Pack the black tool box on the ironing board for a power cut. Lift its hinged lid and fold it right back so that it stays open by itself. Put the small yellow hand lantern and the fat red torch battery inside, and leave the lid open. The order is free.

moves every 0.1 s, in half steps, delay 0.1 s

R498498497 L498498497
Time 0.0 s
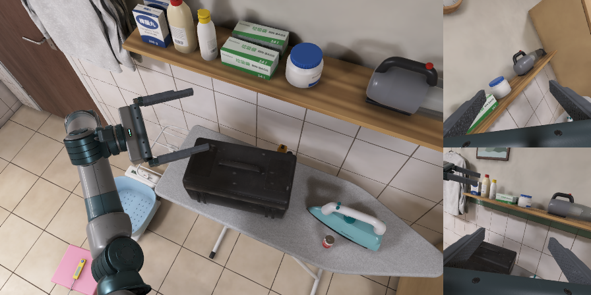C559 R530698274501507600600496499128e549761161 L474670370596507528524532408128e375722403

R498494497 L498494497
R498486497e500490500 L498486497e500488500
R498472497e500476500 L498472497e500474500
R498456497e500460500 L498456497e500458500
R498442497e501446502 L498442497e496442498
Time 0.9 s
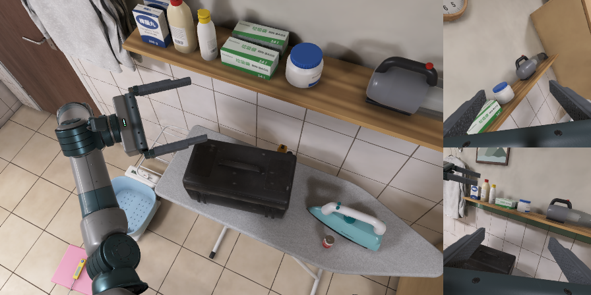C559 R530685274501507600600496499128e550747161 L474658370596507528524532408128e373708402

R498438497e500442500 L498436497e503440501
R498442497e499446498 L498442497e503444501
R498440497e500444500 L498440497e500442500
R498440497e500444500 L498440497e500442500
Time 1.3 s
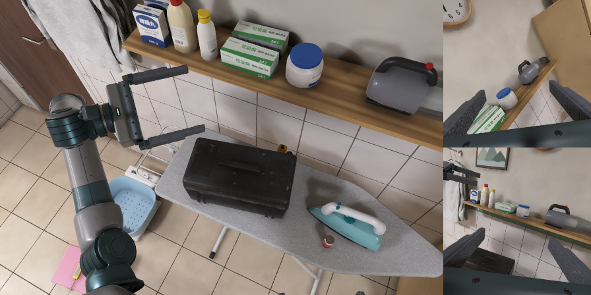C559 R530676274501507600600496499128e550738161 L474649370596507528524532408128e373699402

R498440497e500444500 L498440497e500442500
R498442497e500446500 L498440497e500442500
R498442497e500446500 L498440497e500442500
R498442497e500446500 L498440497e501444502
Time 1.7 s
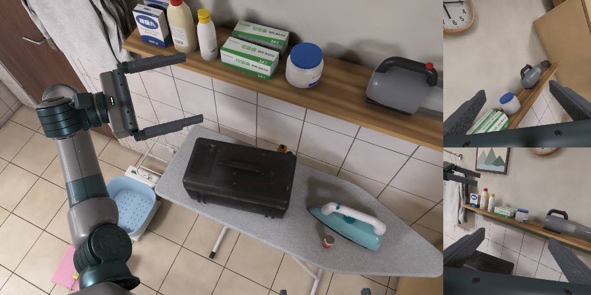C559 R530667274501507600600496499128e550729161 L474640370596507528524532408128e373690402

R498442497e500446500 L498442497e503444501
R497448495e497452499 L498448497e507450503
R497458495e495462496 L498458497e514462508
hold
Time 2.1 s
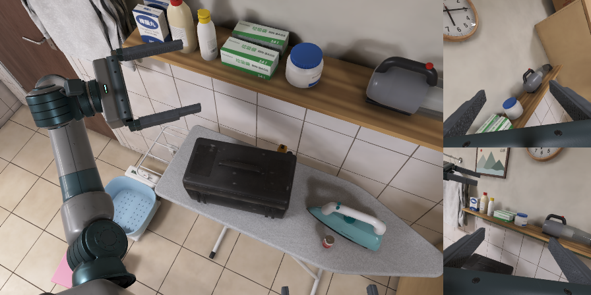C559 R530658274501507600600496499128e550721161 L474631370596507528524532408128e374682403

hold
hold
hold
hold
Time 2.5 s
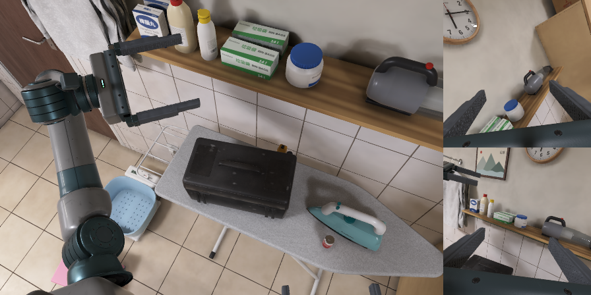C559 R530657274501507600600496499128e549720161 L474629370596507528524532408128e375681403

R498496497 L512510497494502502500
L531526500489506505500
L559550503479510508500
L580570506473514510500
L601588509466516514500
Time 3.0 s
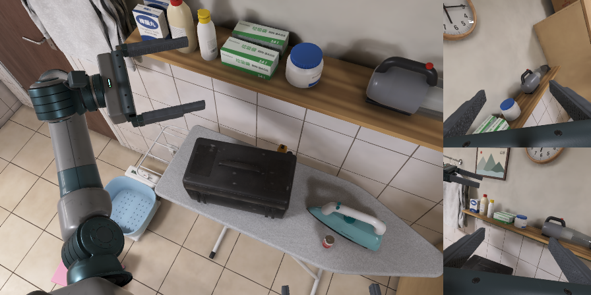C559 R530656274501507600600496499128e549719161 L480634371596511524521526406128e378684405

L611604510463518516500
L614614511462518519500
L610622508466516521500
L604628510473514524500
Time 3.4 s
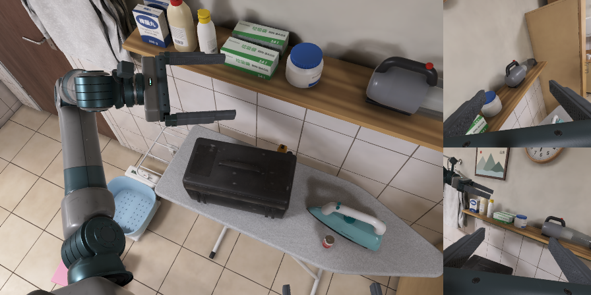C559 R530656274501507600600496499128e549719161 L497650373596524512510509401128e384689407

L596634510479512527500
L584638508489508531500
L571642507497506533500
L559650507508504535500
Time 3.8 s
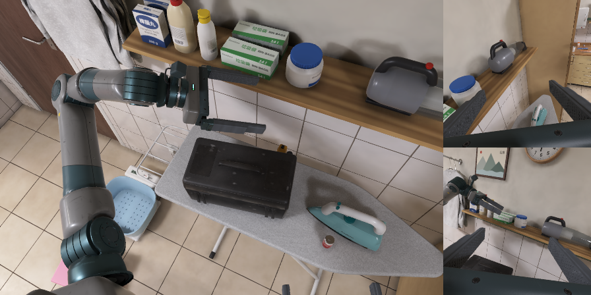C559 R530656274501507600600496499128e549719161 L513671375592539503503499400128e380678405

L549658507515504538486
L537666510520506539500e553384483
L522670512522506538476e565412490
L505670516523508533500
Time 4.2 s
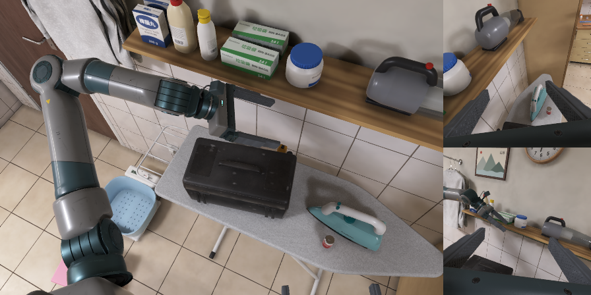C559 R530656274501507600600496499128e549719161 L521696377583556504501506400103e386659402

L487668520521510529489
L469662527516512521500
L457652532510514512495e486592523
L453630530505512504500e467592516
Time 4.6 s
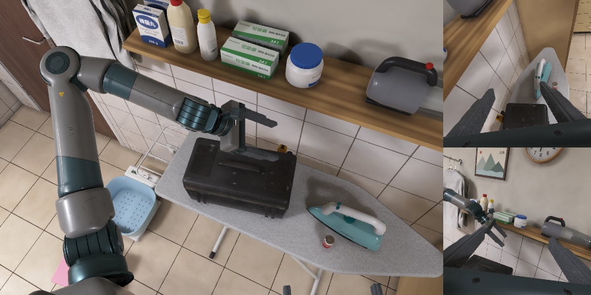C559 R530656274501507600600496499128e549719161 L520722380574567507494516402086e389665404

L453604527502512499493e462558503
L453586523497510495500e459502491
L450580525493512493491e463476483
L442584528490512488500e462474481
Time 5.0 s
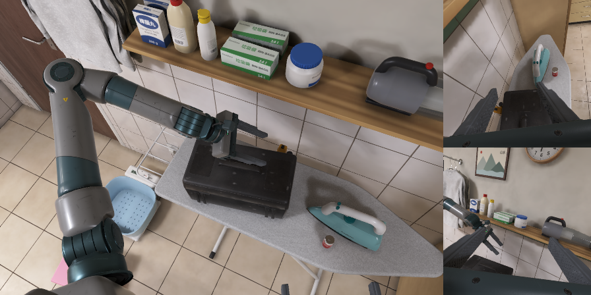C559 R529656275501507600600496499128e549719161 L513739386575567502487517402070e382669404

L433588533485512484492
L425592536483514480500
L419592537481514477500
L419592537478514473500
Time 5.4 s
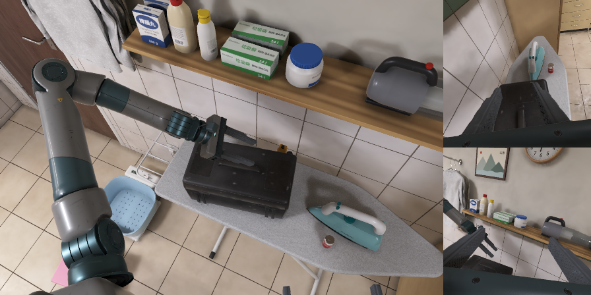C559 R530656274501507600600496499128e549719161 L504753391580559491482511402062e376669401

L423590535477514472500
L436584529479512475500
L450574522484510479500
L469552510489506486500
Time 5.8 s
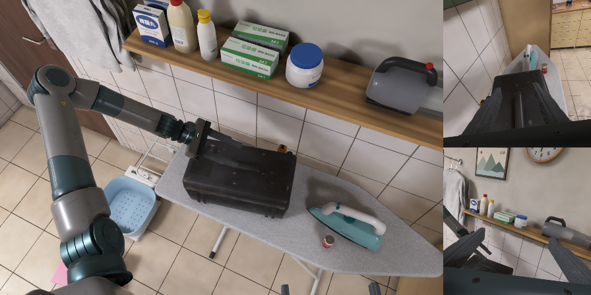C559 R530656274501507600600496499128e549719161 L492767397587546479475502403062e375676403

hold
hold
L496500498
hold
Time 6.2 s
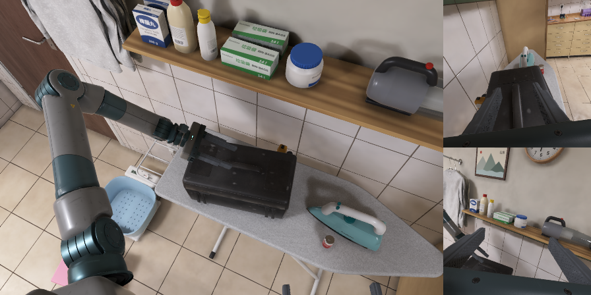C559 R530656274501507600600496499128e549719161 L490772398588540476474500404062e376680403

hold
hold
hold
hold
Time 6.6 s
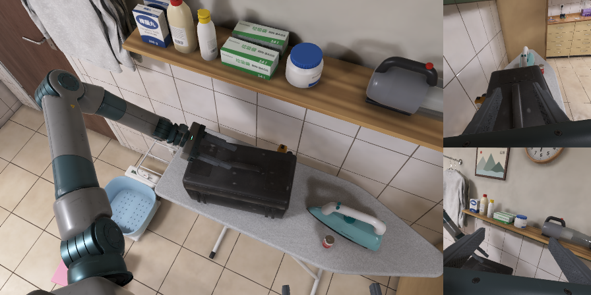C559 R530656274501507600600496499128e549719161 L490772398588541476474500404062e376680403

L500494496
hold
hold
hold
L498498497
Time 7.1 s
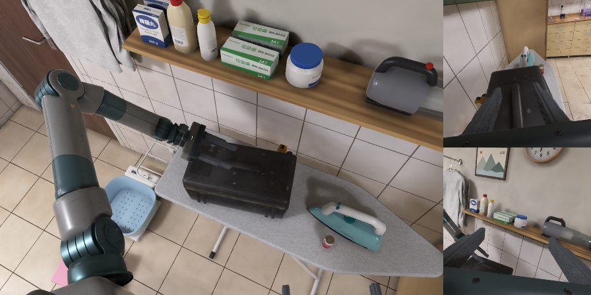C559 R530656274501507600600496499128e549719161 L490772398588541476474500404062e376679403

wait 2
L507520496
L517544494
L525564491
L527570490
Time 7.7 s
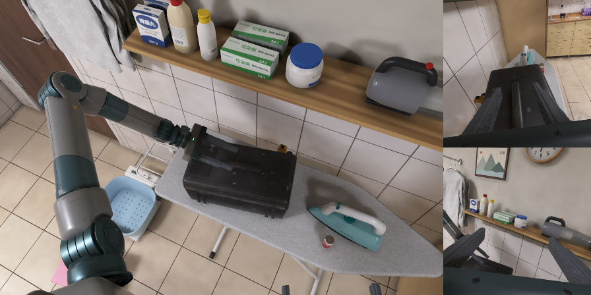C559 R530656274501507600600496499128e549719161 L492777398588541476473500404062e378685405

L523562492
L518550491
L512536492
L509526492
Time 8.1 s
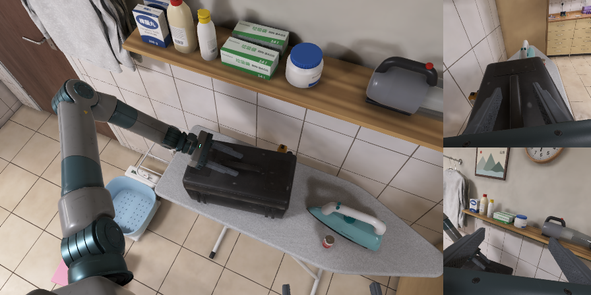C559 R530656274501507600600496499128e549719161 L495786397588540476473500404062e381694406

hold
hold
hold
L499498498500500500460
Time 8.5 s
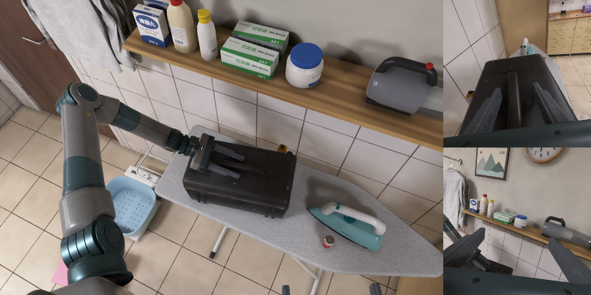C559 R530656274501507600600496499128e549719161 L496788397588541476474500404062e381696406

L498498497500500500460
L498498497500500500460
L497498492500500500472
hold
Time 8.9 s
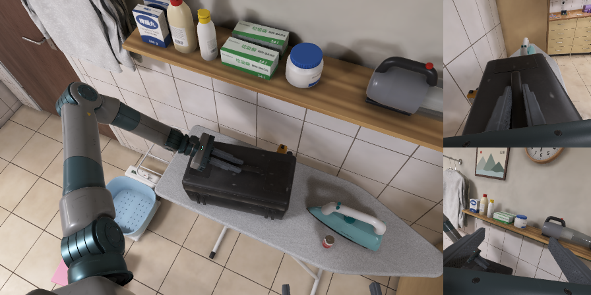C559 R530656274501507600600496499128e549719161 L496788397588541476474500403022e381696406

hold
hold
hold
L497490488508502497500
L495482482518502495500
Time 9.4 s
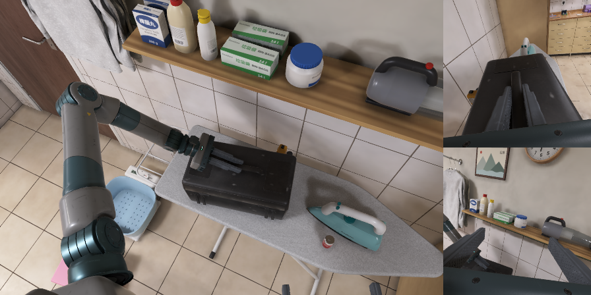C559 R530656274501507600600496499128e549719160 L496788397588541476474500403022e381696406

L495474477526502493500
L493470474531502492500
L492470472531502492500
L492472472528502492500
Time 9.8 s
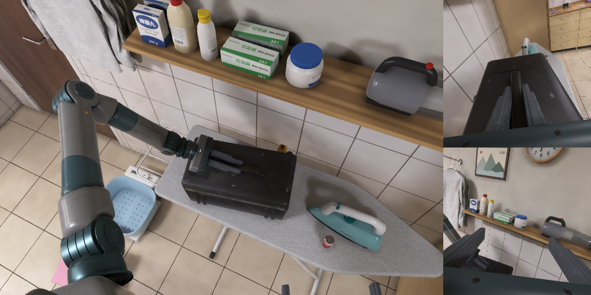C559 R530656274501507600600496499128e549719160 L495785395590540483474516405022e380692406

L491472470528502492500
L492472469528502492500
L491472468530502491500
L492472465530502491500
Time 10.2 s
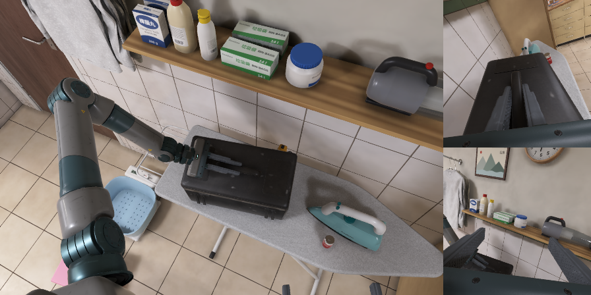C559 R530656274501507600600496499128e549719160 L494781391591539489476532408022e378690405

L491472463531502490500
L490472462531502490500
L489474457536502489500
L487474454537502488500
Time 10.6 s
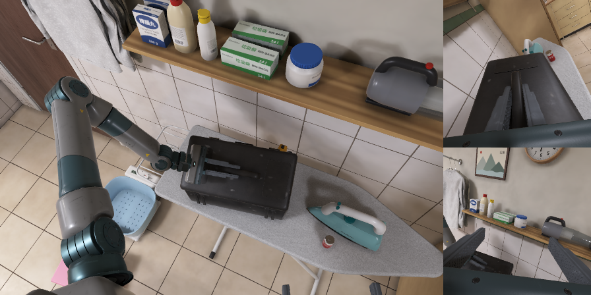C559 R530656274501507600600496499128e549719161 L493778386593536496477549416022e377688405

L487474449542502488500
L486476445544502486500
L484480441548502486500
L482482435550502485500
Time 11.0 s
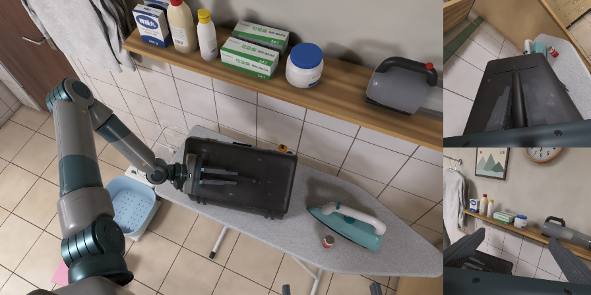C559 R530656274501507600600496499128e549719161 L491775379595530504481570431022e378691405

L482488431554502484500
L483492428556502483500
L482498426556502483500
L482504426556502483500
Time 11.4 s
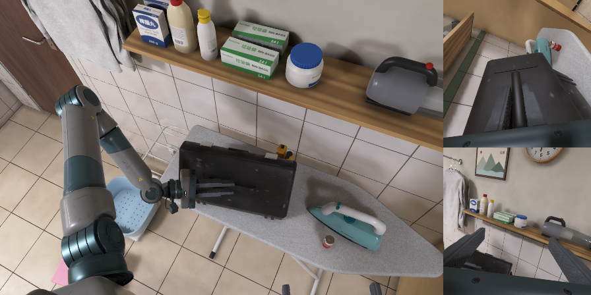C559 R530656274501507600600496499128e549719161 L488774369597520512488589455022e381702406

L482510426556504483500
L483516428558504482500
L484522430558504482500e528610480
L485528431558502482500
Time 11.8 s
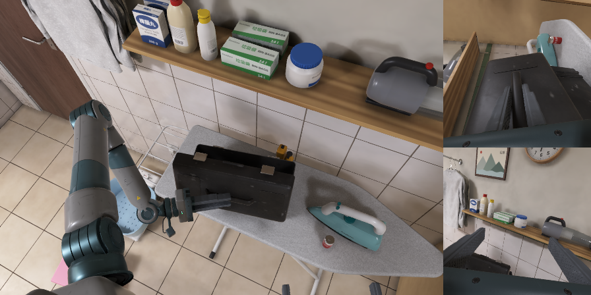C559 R530656274501507600600496499128e549719161 L485777359599506515496599486022e384718404

L487532439554502484500
L489532445548502486500
L491528456540502489500
L493522467531502492500
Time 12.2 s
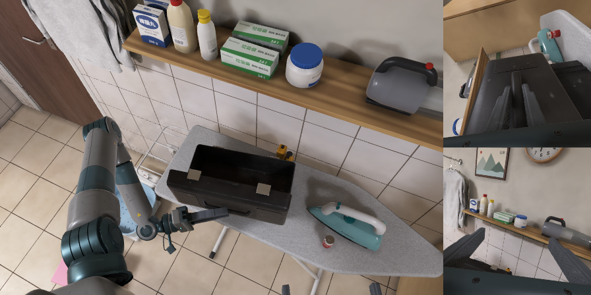C559 R530656274501507600600496499128e549719161 L483782351599494515504599514022e387733400

L497514476518502495500
hold
hold
L500498493
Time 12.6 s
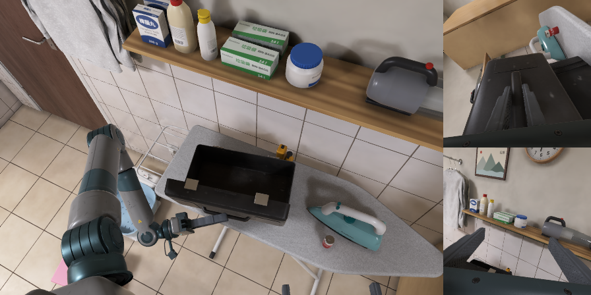C559 R530656274501507600600496499128e549719161 L483784349598490515506597523022e388737398

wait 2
L501498494498502501520
hold
L500498496
hold
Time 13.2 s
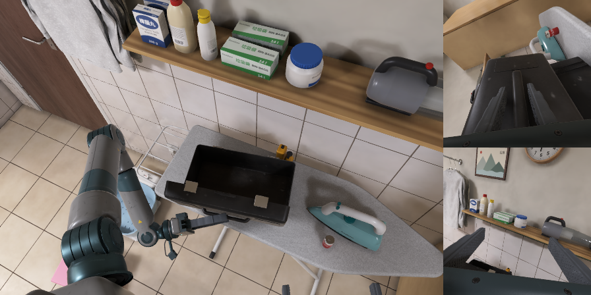C559 R530656274501507600600496499128e549719161 L483784349599491514506597522042e388737398

L490504492
L478512481498502504500
L456528471495502510500
L429546467490502521500
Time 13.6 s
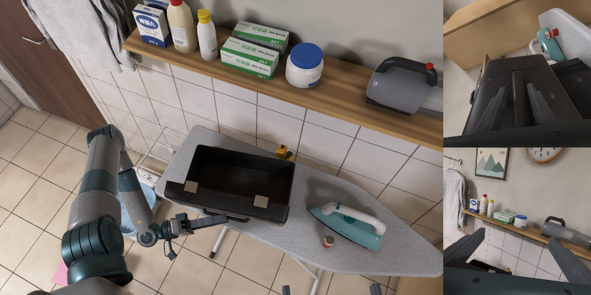C559 R530656274501507600600496499128e549719161 L481785347599492514505597522042e387738398

L403566474483502532500
L382580485476502544500
L370588500471500552500
L367588514470498557500
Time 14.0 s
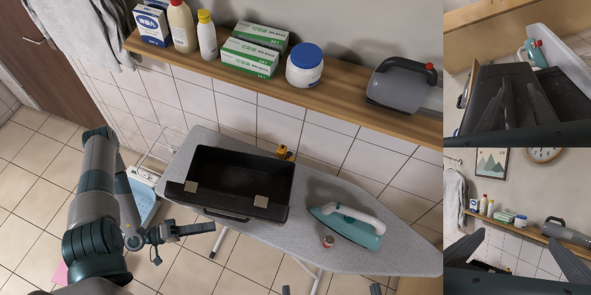C559 R530656274501507600600496499128e549719161 L467795344599510513488599513042e381733398

L367584526469496560500
L369576536470494562500
L373566546470490562500
L377556557472488560500
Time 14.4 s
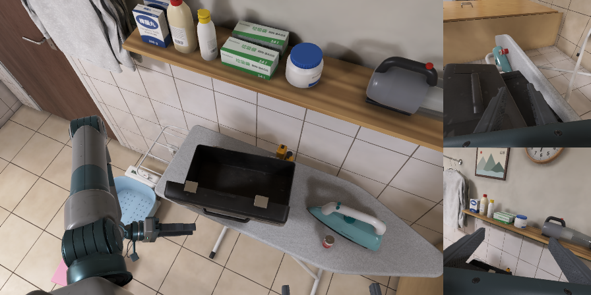C559 R530656274501507600600496499128e549719161 L446808348590542510458591496042e377719402

L382546568475484561500
L388534581475480561500
L401518598475476558500
L419498618478472554500e496334500
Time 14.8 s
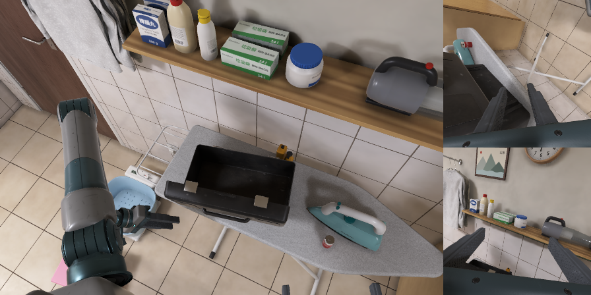C559 R530656274501507600600496499128e549719161 L429816359571570509432571480042e377699405

L447474633479470544500e499330491
L479454642481468533500e494340480
L510438643482468521503e493356474
L538430637483470511500e488382470
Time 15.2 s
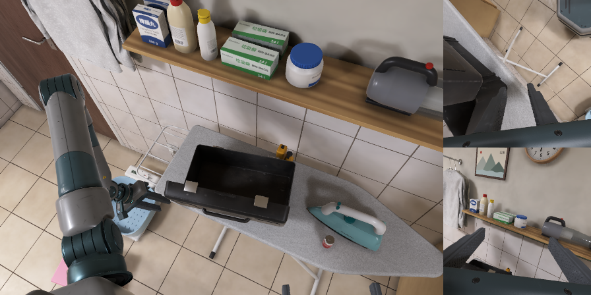C559 R530656274501507600600496499128e549719161 L421813380551586509423550461042e376674403

L560428632485472502500e481410470
L578428623483474496500
L592430619484476489505
L602432613483476485500
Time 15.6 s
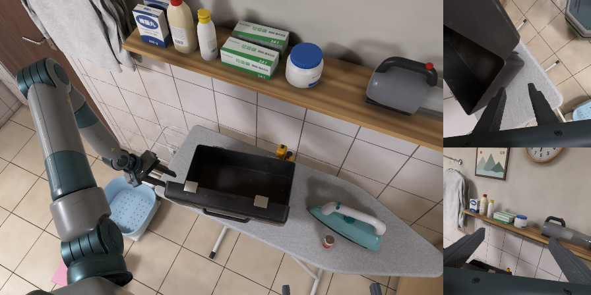C559 R530656274501507600600496499128e549719161 L430802400547588509429544445050e372662398

L613438606485478481503
L619444602483480477500
L629450595484482475504
L638458590480482472500
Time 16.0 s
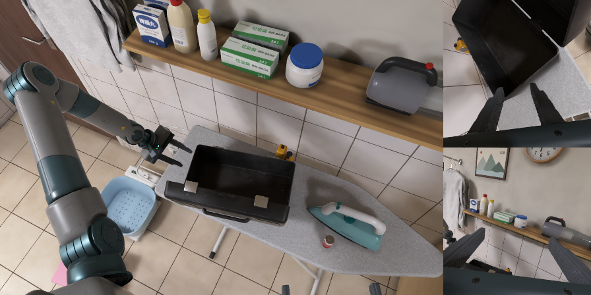C559 R530656274501507600600496499128e549719161 L447794417555584507440545433057e364669396

L648466584479482471503
L652478574477484472500
L656492562476486473503
L658506551472488475500
